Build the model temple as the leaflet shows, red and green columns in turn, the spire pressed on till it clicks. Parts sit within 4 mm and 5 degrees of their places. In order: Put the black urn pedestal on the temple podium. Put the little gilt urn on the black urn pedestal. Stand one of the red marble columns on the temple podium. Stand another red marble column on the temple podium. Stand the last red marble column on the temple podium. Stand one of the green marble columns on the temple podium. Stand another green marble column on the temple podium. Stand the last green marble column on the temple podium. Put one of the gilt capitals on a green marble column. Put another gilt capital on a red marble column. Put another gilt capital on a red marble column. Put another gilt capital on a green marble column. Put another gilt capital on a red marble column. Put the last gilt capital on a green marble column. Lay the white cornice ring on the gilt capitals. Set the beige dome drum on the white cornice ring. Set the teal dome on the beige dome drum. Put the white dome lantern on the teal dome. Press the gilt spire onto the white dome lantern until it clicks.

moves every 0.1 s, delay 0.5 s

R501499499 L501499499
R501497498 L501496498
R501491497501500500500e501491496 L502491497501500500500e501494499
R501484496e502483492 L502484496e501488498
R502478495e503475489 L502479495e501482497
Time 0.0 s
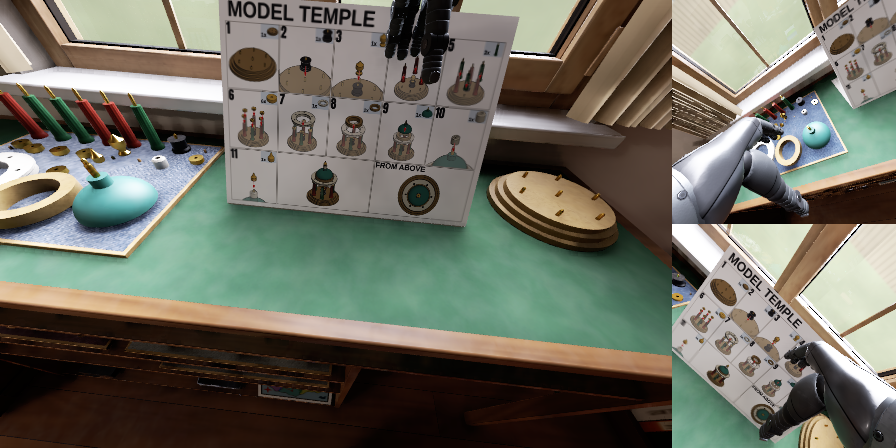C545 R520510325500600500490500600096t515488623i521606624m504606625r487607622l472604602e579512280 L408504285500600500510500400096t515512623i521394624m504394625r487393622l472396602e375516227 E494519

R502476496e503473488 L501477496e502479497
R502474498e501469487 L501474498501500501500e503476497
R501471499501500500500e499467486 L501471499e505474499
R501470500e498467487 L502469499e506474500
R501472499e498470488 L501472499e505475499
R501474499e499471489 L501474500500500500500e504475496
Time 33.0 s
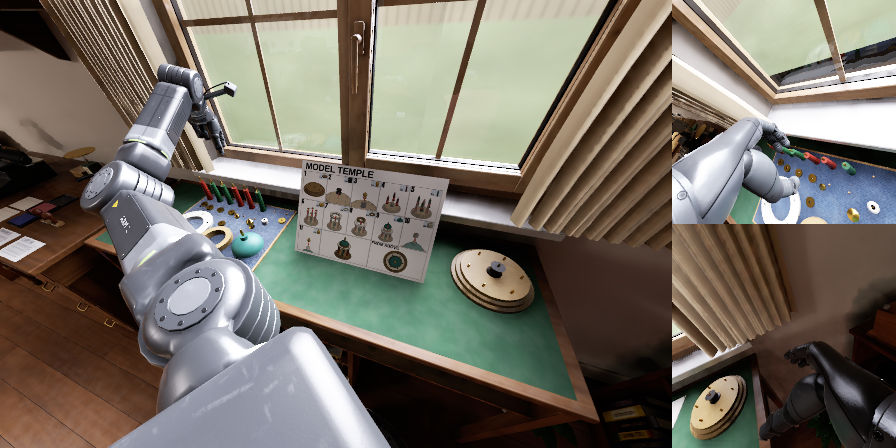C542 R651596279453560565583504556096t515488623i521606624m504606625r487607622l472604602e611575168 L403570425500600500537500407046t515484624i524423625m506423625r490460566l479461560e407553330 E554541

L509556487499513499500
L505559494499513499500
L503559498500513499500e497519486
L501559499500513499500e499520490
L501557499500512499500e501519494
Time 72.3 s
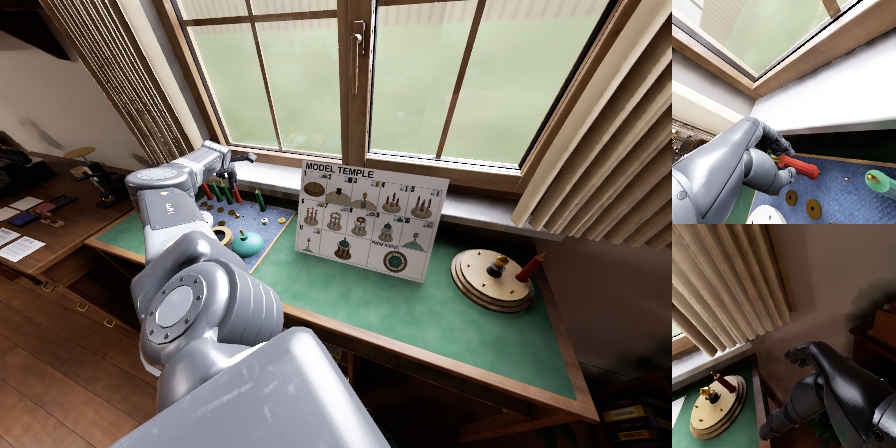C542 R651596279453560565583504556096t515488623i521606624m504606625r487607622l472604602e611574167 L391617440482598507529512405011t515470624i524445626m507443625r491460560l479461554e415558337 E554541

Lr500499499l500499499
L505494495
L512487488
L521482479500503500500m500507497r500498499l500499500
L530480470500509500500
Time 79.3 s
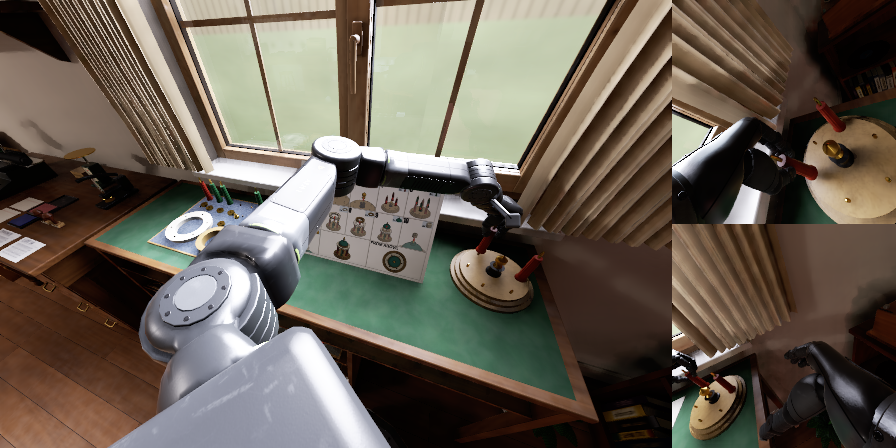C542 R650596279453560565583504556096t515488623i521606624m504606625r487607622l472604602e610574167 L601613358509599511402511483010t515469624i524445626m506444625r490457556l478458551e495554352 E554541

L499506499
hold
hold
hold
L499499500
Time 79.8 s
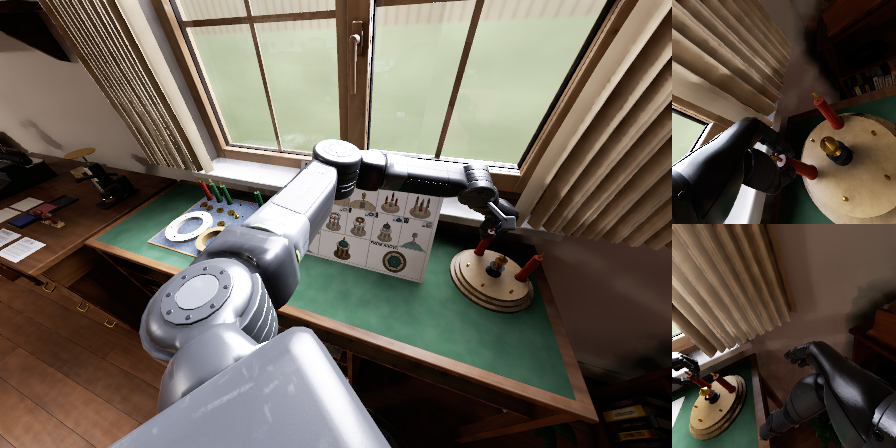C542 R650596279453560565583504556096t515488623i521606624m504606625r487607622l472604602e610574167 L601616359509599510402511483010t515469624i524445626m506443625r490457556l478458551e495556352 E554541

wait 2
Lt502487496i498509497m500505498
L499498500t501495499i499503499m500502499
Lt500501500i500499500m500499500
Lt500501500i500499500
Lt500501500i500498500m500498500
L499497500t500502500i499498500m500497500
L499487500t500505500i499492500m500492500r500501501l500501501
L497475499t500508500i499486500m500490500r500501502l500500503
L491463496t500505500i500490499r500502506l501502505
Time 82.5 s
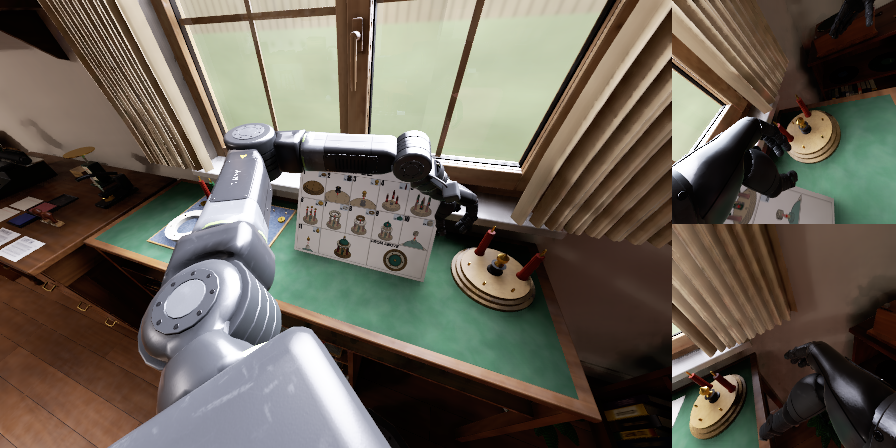C542 R650595279453560565583504556096t515488623i521606624m504606625r487607622l472604602e610574167 L563594345510599491403508479029t515475624i524431625m506431626r490460566l479461560e456548356 E554541

B492513500
B483526500
B475538499
B470546500
B469548500
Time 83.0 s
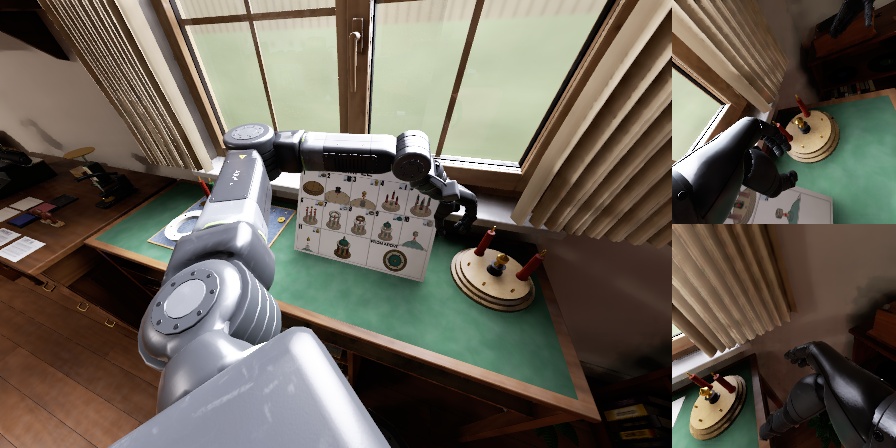C542 R650595279453560565583504556096t515488623i521606624m504606625r487607622l472604602e610574167 L562595344510599491402508479029t515475624i524431625m506431626r490460566l479461560e456548356 E554541

B471544500
B477535499
B485524499
hold
hold
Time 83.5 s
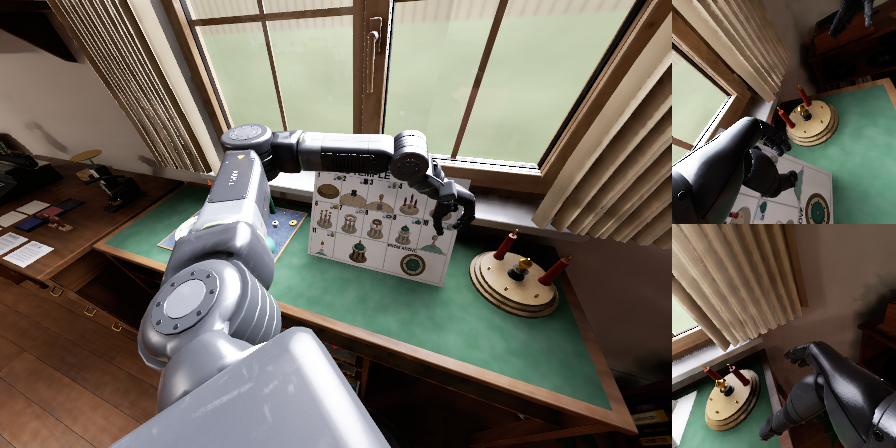C542 R649595279453560565583504556096t515488623i521606624m504606625r487607622l472604602e609574167 L561594345510599491402508479029t515475624i524431625m506431626r490460566l479461560e454548356 E554541

hold
hold
hold
hold
hold
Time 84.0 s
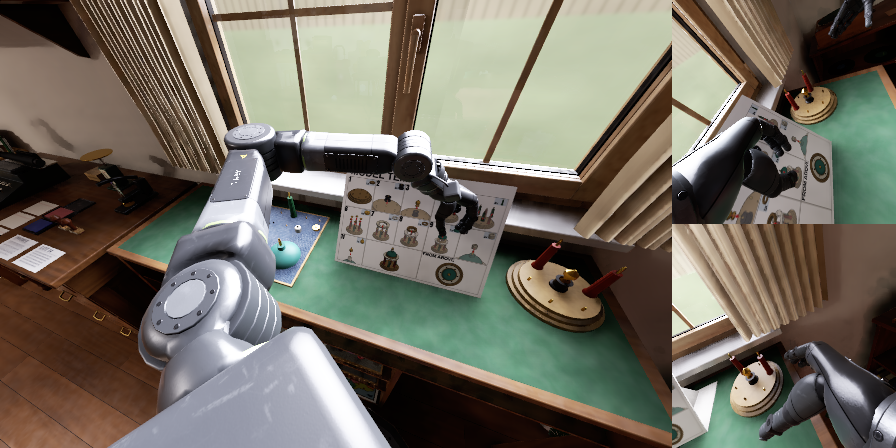C543 R651594278454560565583504556096t515488623i521606624m504606625r487607622l472604602e612574166 L563594344510599490403508479029t515475624i524431625m506431626r490460566l479461560e459548355 E554541

hold
hold
hold
L497499500t500501500
L486498503499498499500t500502500i500498500m500498500
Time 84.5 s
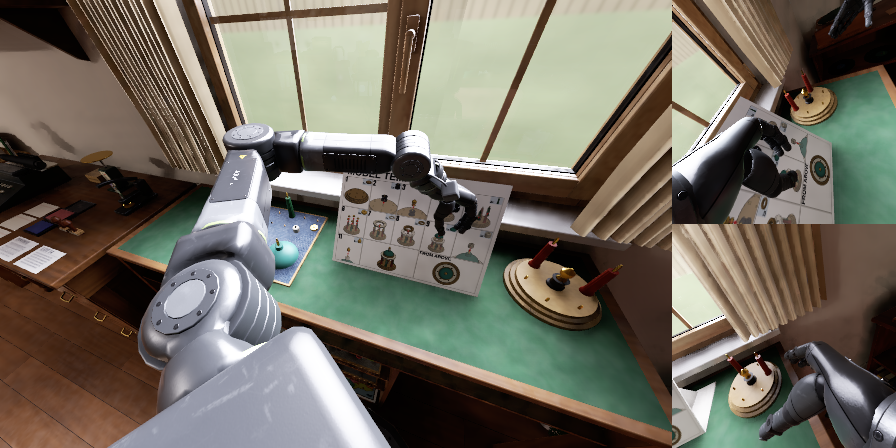C542 R650595279453560565583504556096t515488623i521606624m504606625r487607622l472604602e610574167 L562595344510599491402508479029t515475624i524431625m506431626r490460566l479461560e456548356 E554541

L474498507497495499500
L459498512495492498500i500499500
L448498515493490498500
L442498517493489498500
L442498517493489498500
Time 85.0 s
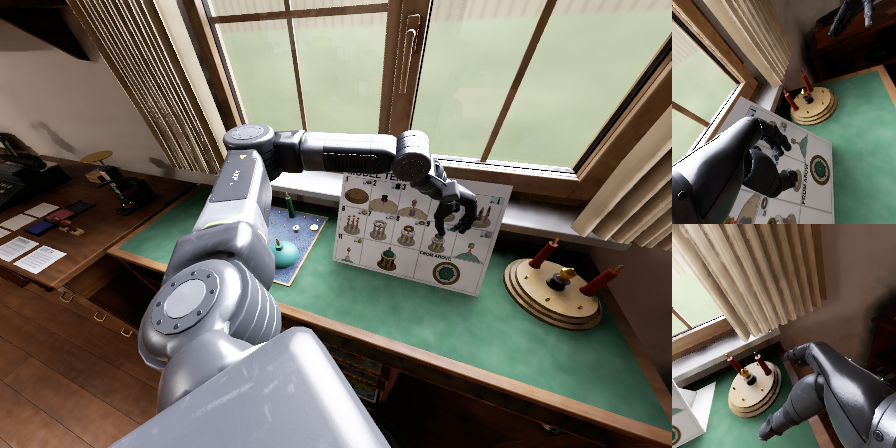C542 R650595279453560565583504556096t515488623i521606624m504606625r487607622l472604602e610574167 L562595345510599491402507479029t515475624i524431625m506431626r490460566l479461560e455548356 E554541

L442498517492489498500
L443498517492489498500
L442498517492489499500
L442499517493489499500e459511463
L443499518493489498500e465513463
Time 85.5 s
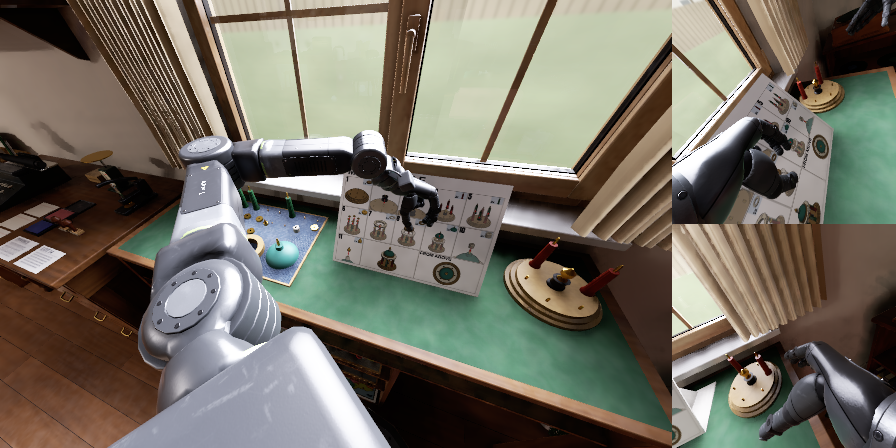C542 R650595278453560565583504556096t515488623i521606624m504606625r487607622l472604602e610574167 L542594350515598484407508465033t515477624i524429625m506429626r490460566l479461560e433551349 E554541

L444500520493489498500e471513464
L445501522493489498500e477509468
L446502522493489499500e481509471
L450502522494487499500
L453502521496485499500
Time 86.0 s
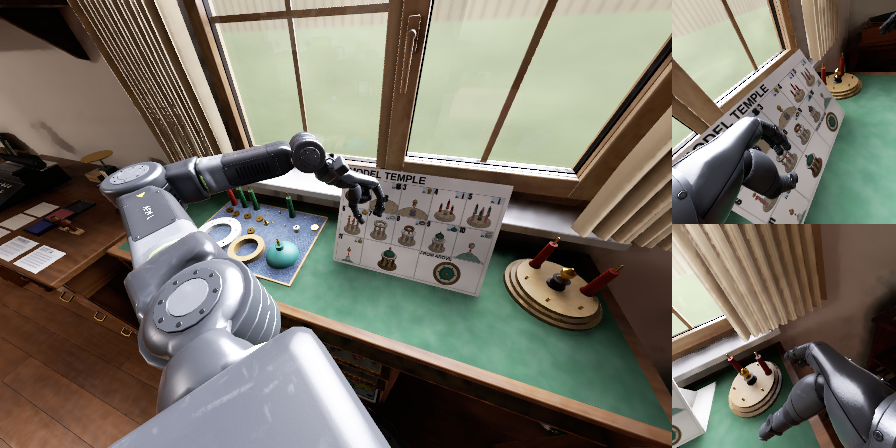C542 R650595279453560565583504556096t515488623i521606624m504606625r487607622l472604602e611574167 L513593359522594475416506447033t515477624i524429625m506429626r490460566l479461560e408556332 E554541

L459502519498482500500
L463502517499481500500
L466502517500480500500
L466503518500479501500e492500481
L467503518500479501500
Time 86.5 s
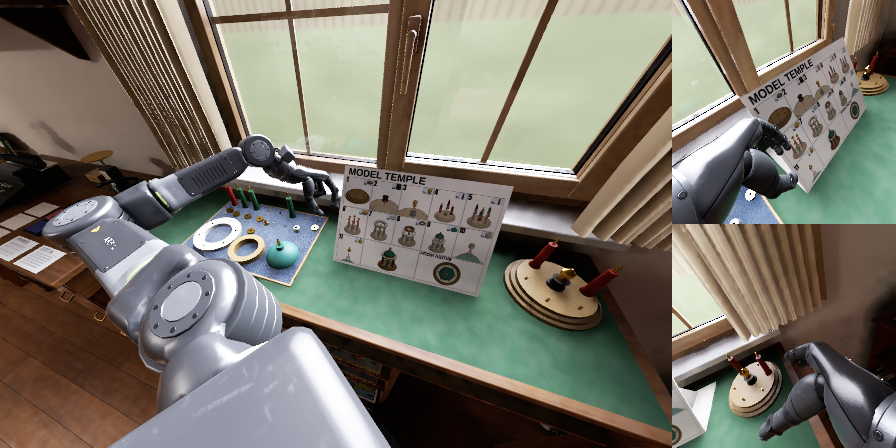C542 R650595279453560565583504556096t515488623i521606624m504606625r487607622l472604602e611574167 L486594370532590469429501430033t515477624i524429625m506429626r490460566l479461560e397561316 E554541

L467504519500480500500
L467504519501480500500
L468504520500479501500
L468504519500479501500
L469504520500480500500e498497495
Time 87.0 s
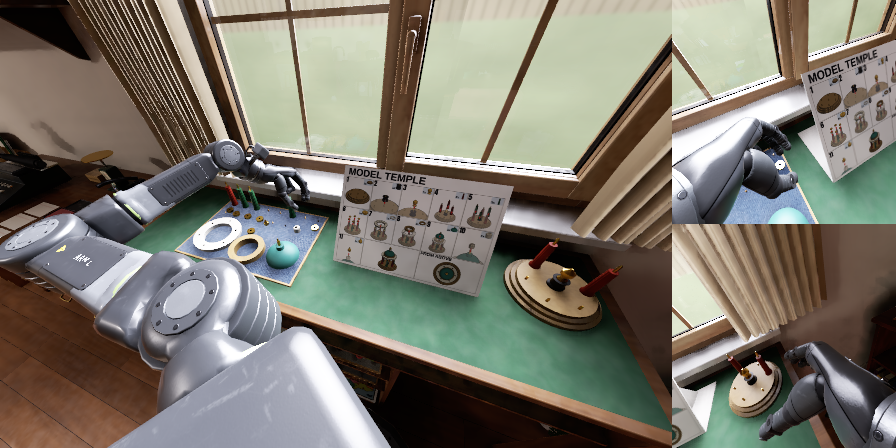C542 R650595279453560565583504556096t515488623i521606624m504606625r487607622l472604602e611574167 L466596380541589480456500410033t515477624i524429625m506429626r490460566l479461560e391561305 E554541

L468504520501480500500e499499497
L469504520501480500500e500498500
L468504519500479501500
L469503519500479501500
L469503520500479501500
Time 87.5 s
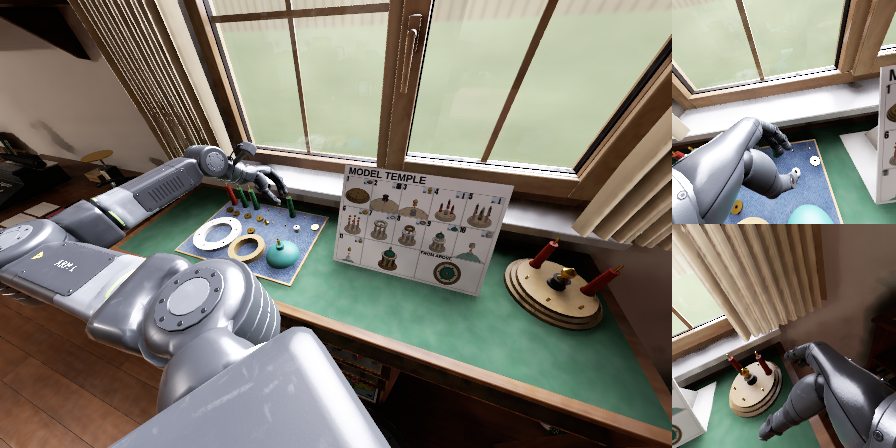C542 R650595279453560565583504556096t515488623i521606624m504606625r487607622l472604602e611574167 L450598391545589495491500400033t515477624i524429625m506429626r490460566l479461560e389558299 E554541

L469504520500480500500
L470504520500480500500e503502509
L469504520500479500500
L469504520500479501500
L470504520500480501500
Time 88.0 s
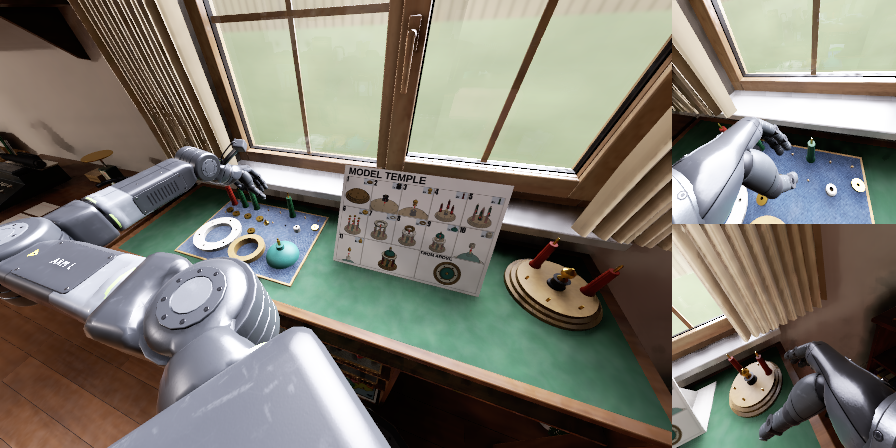C542 R650595279453560565583504556096t515488623i521606624m504606625r487607622l472604602e611574167 L433601402544589512527500404033t515477624i524429625m506429626r490460566l479461560e389556299 E554541

L470504520501480501500
L470504520501479501500
L470503520500479501500
L470503520500480500500
L471504520500480500500
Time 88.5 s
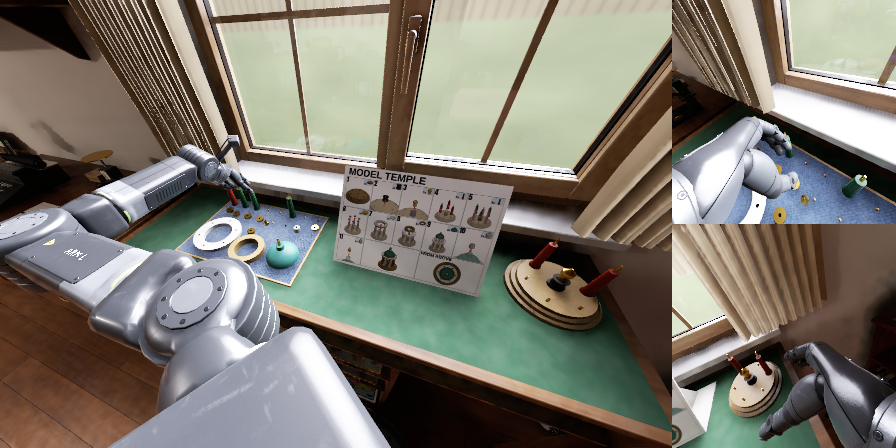C542 R650595279453560565583504556096t515488623i521606624m504606625r487607622l472604602e611574167 L416604413537589526559499419033t515477624i524429625m506429626r490460566l479461560e391556304 E554541

L472505520500481501500
L475505520500485501500
L477506519500490501500
L480508519
L484510519
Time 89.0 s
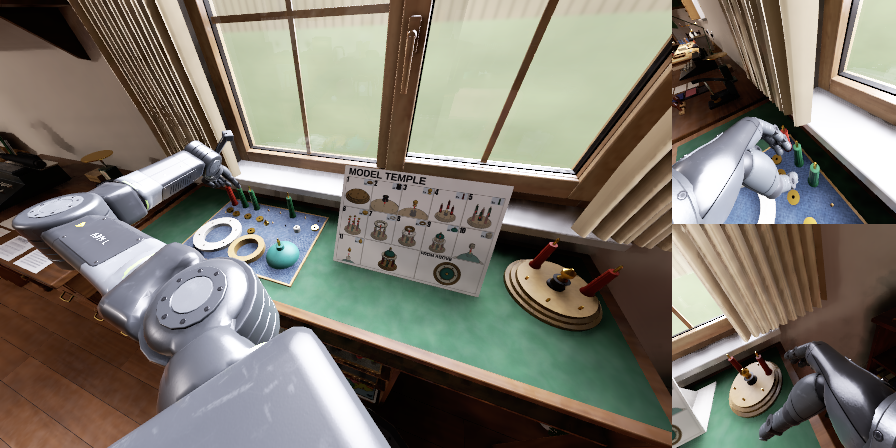C542 R650595279453560565583504556096t515488623i521606624m504606625r487607622l472604602e611574167 L400606424525589538584500445033t515477624i524429625m506429626r490460566l479461560e396556314 E554541

L490513518
L496513515
L499507509
hold
hold
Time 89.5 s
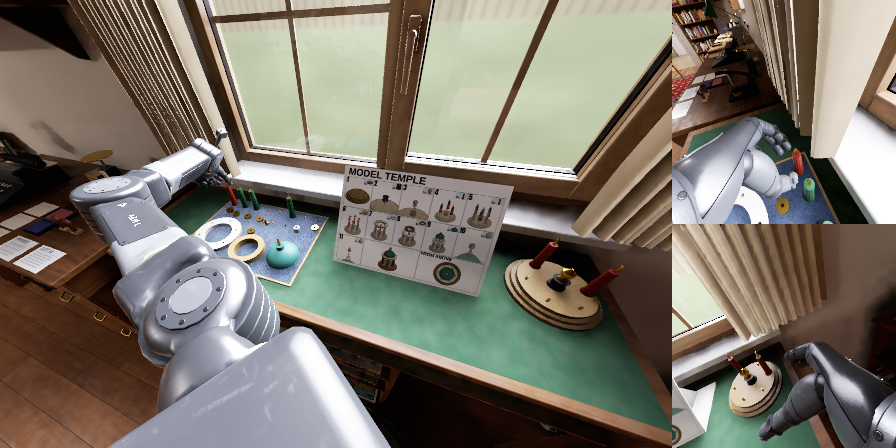C542 R650595278453560565583504556096t515488623i521606624m504606625r487607622l472604602e611574167 L386610435516589542594500465033t515477624i524429625m506429626r490460566l479461560e404556327 E554541

hold
hold
L501499499
hold
L503498499
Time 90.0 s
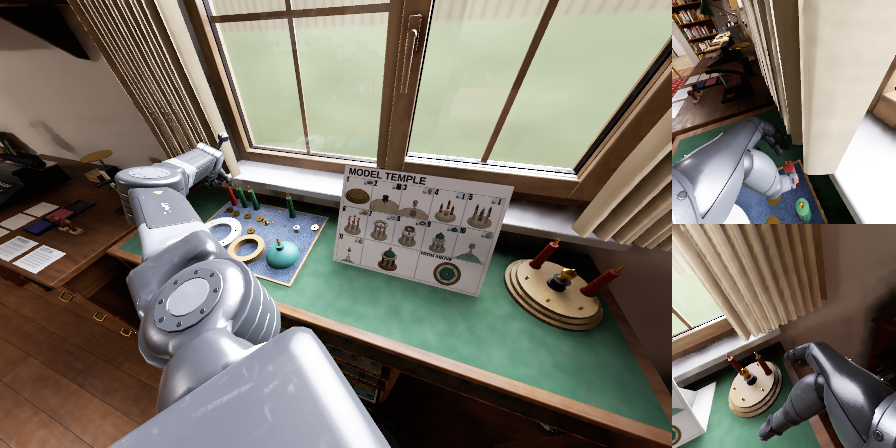C542 R650595278453560565583504556096t515488623i521606624m504606625r487607622l472604602e611574167 L383615441516589542594500465033t515477624i524429625m506429626r490460566l479461560e412556335 E554541

hold
hold
hold
hold
hold
hold
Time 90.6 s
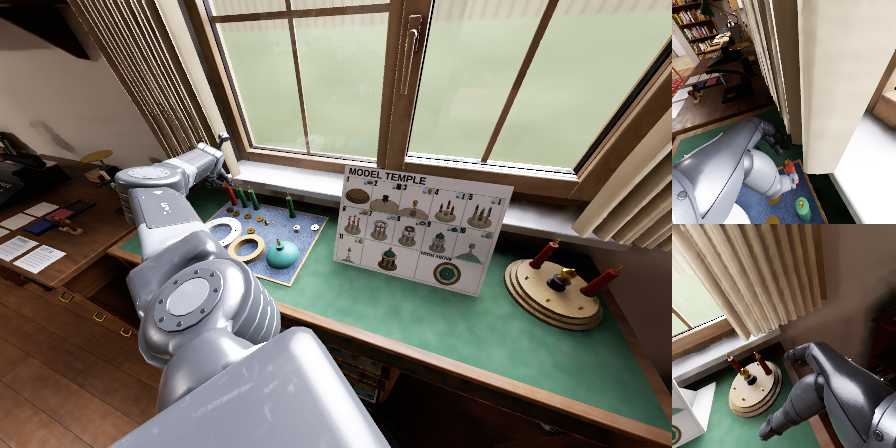C542 R650595278453560565583504556096t515488623i521606624m504606625r487607622l472604602e611574167 L384615441516589542594500465033t515477624i524429625m506429626r490460566l479461560e412556335 E554541

hold
L500508499t500496500i500503500m500503500
L499516499t500494500i500505500m500506500
L499518500i500505500
L500513500t500495500i500505500m500506500
L500506499t500496500i500505500m500506500
Lt500496500i500505500m500506500
Lt500495500i500505500m500506500
Lt500500499i500505500m500501499
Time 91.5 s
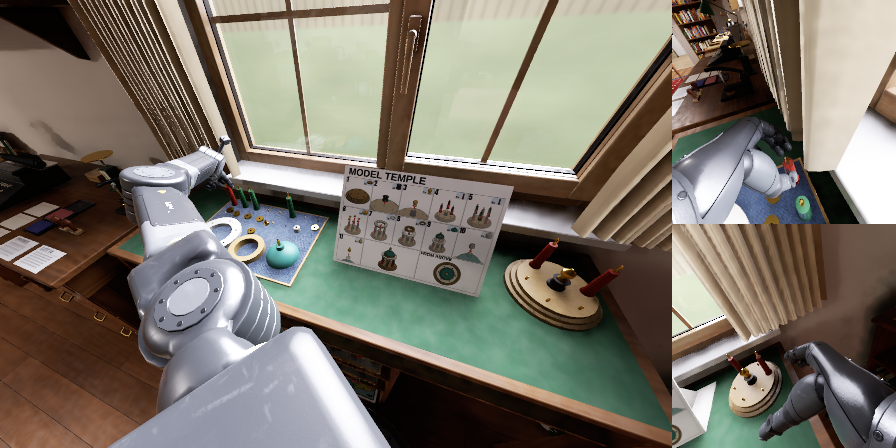C542 R650595278453560565583504556096t515488623i521606624m504606625r487607622l472604602e611574167 L383619441516589542594500465027t515474625i524432625m506431626r490460566l479461560e413557336 E554541

Li500505500
Li500506500
L501496499t501494499i500501499m500503499
L501492499t501487497i499503498m500506498r500500498l500500498
L501488498t502485497i499503498m500507498r500500497l501500497
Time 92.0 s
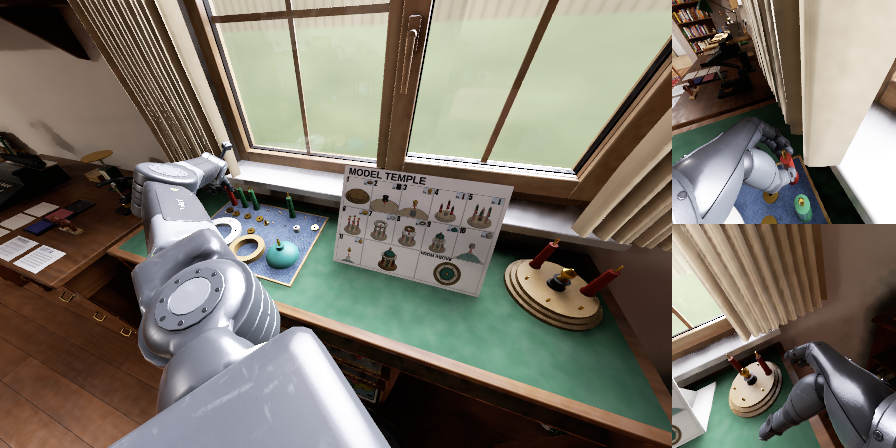C542 R650595278453560565583504556096t515488623i521606624m504606625r487607622l472604602e611574167 L383623441516589542594500465015t515469625i524440626m506439626r490460566l479461560e415557338 E554541

L501485498i499505498
L501485499t501489497m500508497r500500497l501499497
L501487498t501487496i498506498m499509496r500500497
L500488491t501485495i498507497l500500498
L500487481t501484494m499510495r500500497l500500498
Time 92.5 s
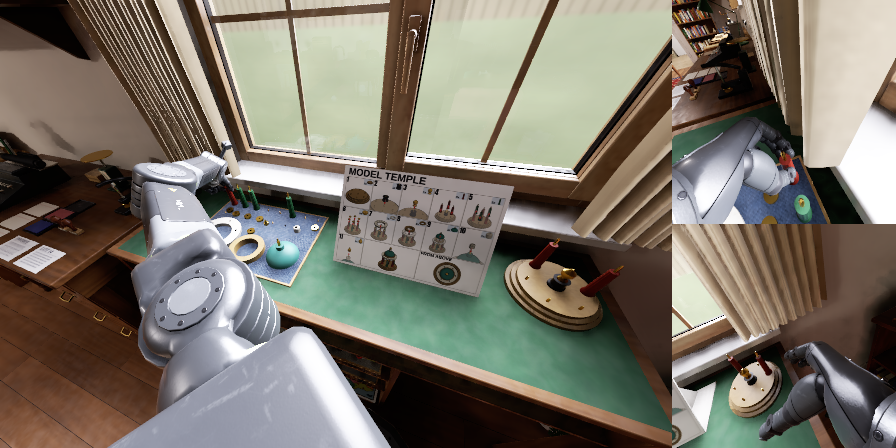C542 R650595278453560565583504556096t515488623i521606624m504606625r487607622l472604602e611574167 L383622441515589542594500465012t515469624i524443625m506440625r490460565l479461559e415557337 E554541

L505483470i499508497l500500498
L513481464r499499497l500499498
L523482464501505499500t500484495i499507498l500499498
L530486468500510499500
L533490474500513500500
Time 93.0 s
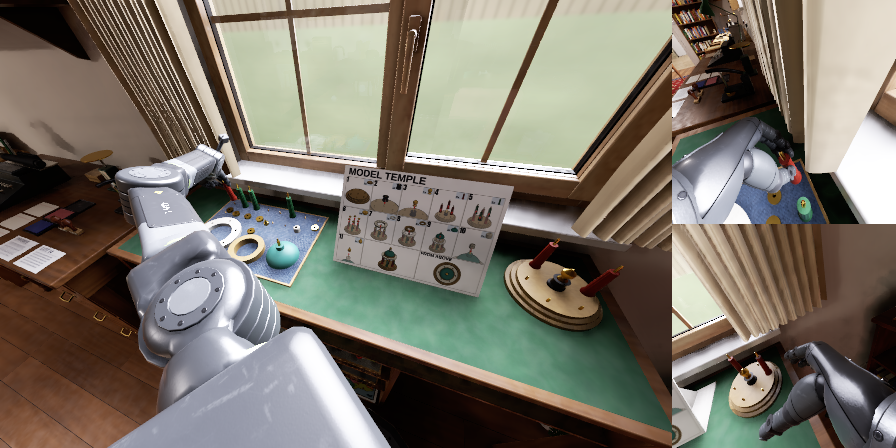C542 R650595278453560565583504556096t515488623i521606624m504606625r487607622l472604602e611574167 L383616440516589542594500465011t516467624i523443625m506440626r491460561l479460555e411556334 E554541

L532494480499514500500r500499499l500499499e489500479
L526496485499512499500
L519497489499509499500
L510498494500505500500i498506498r500498499
hold
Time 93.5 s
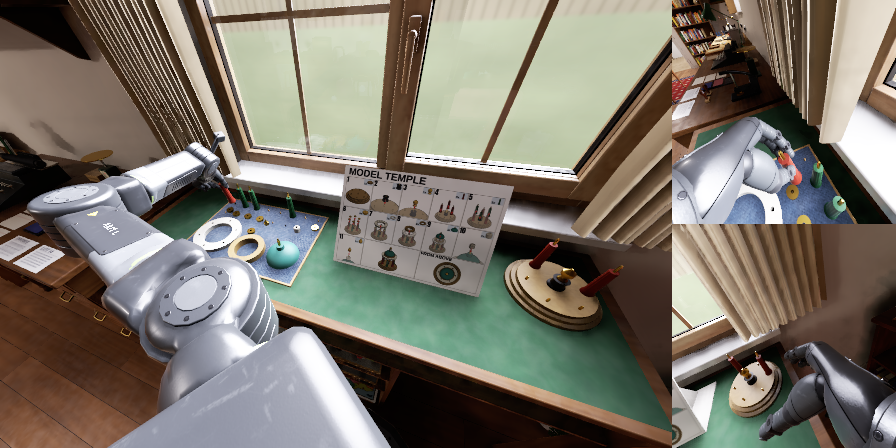C542 R651595278453560565583504556096t515488623i521606624m504606625r487607622l472604602e611574167 L391608424518589542592500460010t515467624i524444625m506440625r490459557l479459552e397554316 E554541

hold
hold
L510497494500505499500
L520495488500510499500
L531493481500515500500
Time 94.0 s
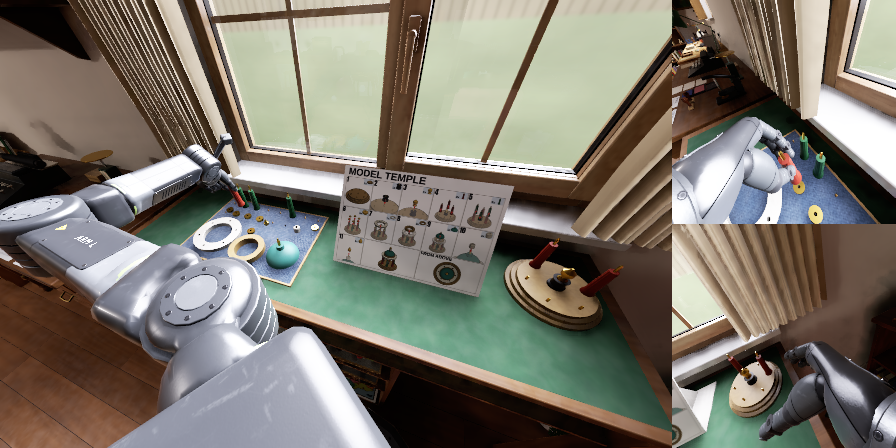C542 R650595279453560565583504556096t515488623i521606624m504606625r487607622l472604602e611574167 L402606417525589538583500445010t515467624i524444625m506440625r490458556l478458551e393553308 E554541

L538492477501518500500
L543492475501520500500
L544492475501521500500e495498484
L544492475501522500500e496498486
L544492475500522500500e496497487
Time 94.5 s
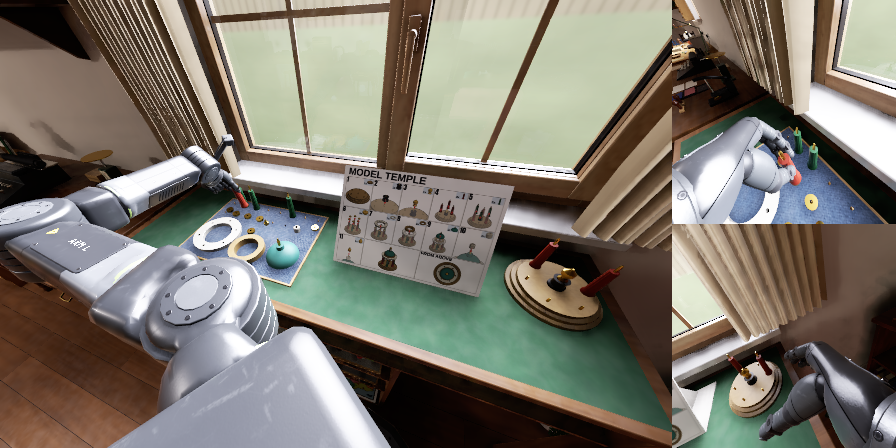C542 R650595278453560565583504556096t515488623i521606624m504606625r487607622l472604602e611574167 L407605414529589535578500437010t515467624i523444625m506440625r490457556l478458551e392553306 E554541

L543492475500521500500
L543492475500521500500
L543492475501521500500t499485495m500511495
L544492475501521500500
L545492475501521500500e500498500
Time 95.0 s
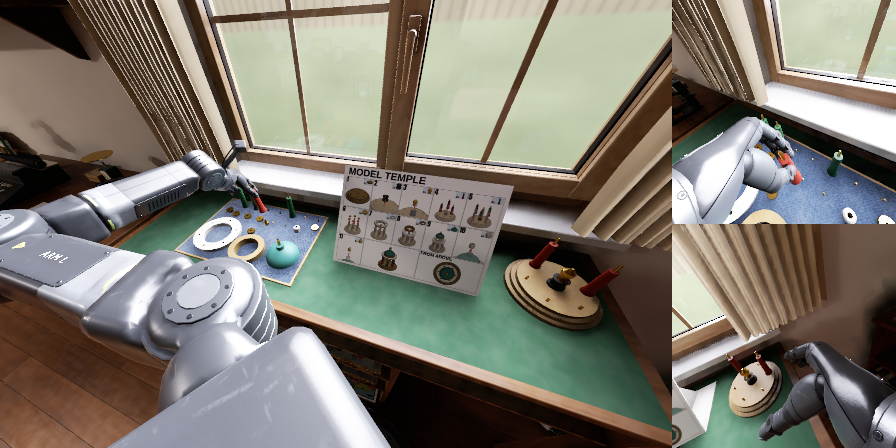C542 R650595279453560565583504556096t515488623i521606624m504606625r487607622l472604602e611574167 L429602401539589525551501414010t515467624i523444625m506440625r490457556l478458551e389551297 E554541

L544492476500521500500e501500504
L545492476500521500500e501500506
L545493476501521500500e503499510
L545494477501521500500e504500514
L545494477500521500500e505501518
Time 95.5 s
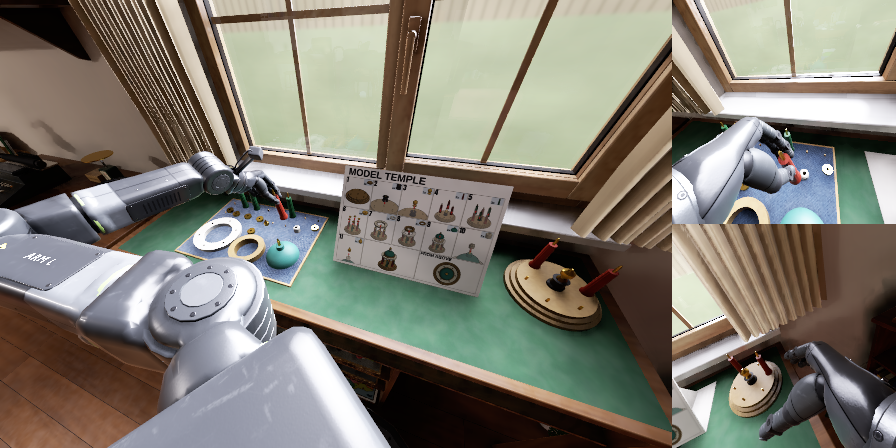C542 R650595279453560565583504556096t515488623i521606624m504606625r487607622l472604602e611574168 L451599388545589510517503401010t515467624i523444625m506440625r490457556l478458551e388549294 E554541

L546494477500521500500e508502523
L546495478501520501500e510503526
L547496479501520501500e512504530
L547496479501521500500e515504532
L547496479501521500500e519503535
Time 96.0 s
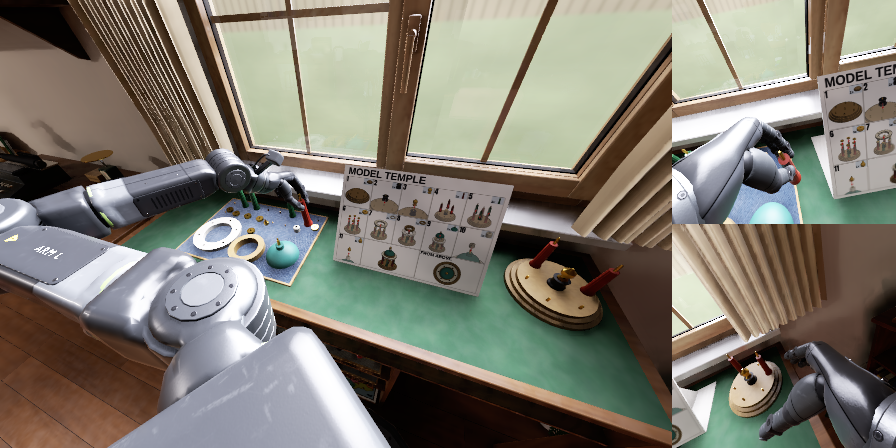C542 R650595279453560565583504556096t515488623i521606624m504606625r487607622l472604602e611574167 L473595375545589495480504402010t515467624i523444625m506440625r490457556l478458551e389548298 E554541

L547498479501520501500e522504537
L549498479501518501500e526504539
L552498479501516500500e531506541
L554499478500513500500
L556498478501510500500
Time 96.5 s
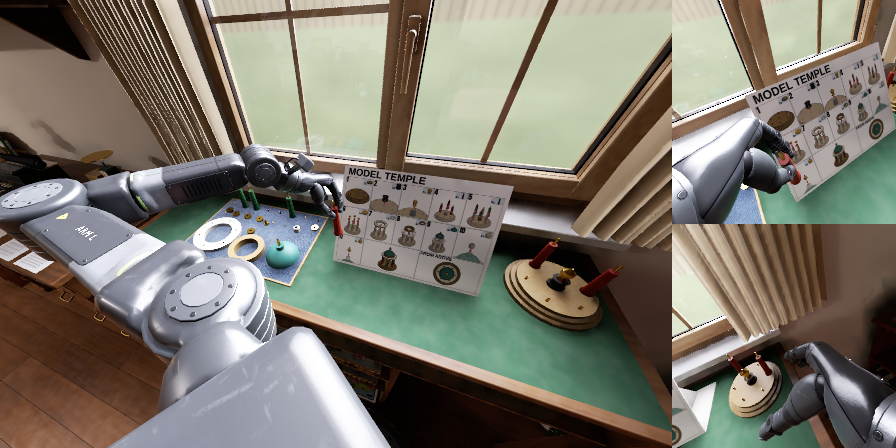C542 R650595279453560565583504556096t515488623i521606624m504606625r487607622l472604602e611574167 L496593363539590480446505416010t515467624i523444625m506440625r490457556l478458551e394549312 E554541

L556500476501509501500
L556500476501509500500
L556499477501509500500
L556499477501509500500
L556499477501509500500
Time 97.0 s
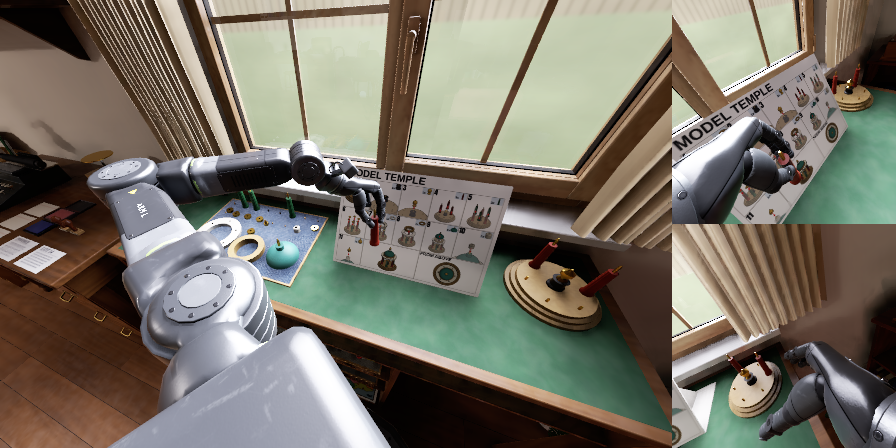C542 R650595279453560565583504556096t515488623i521606624m504606625r487607622l472604602e611574167 L522594352531591471424505435010t515467624i523444625m506440625r490457556l478458551e409552332 E554541

L556500476502509500500
L556500476502509500500
L556501477501509500500e563502509
L555503478501508500500e562501504
L555503479501508500500e561502499
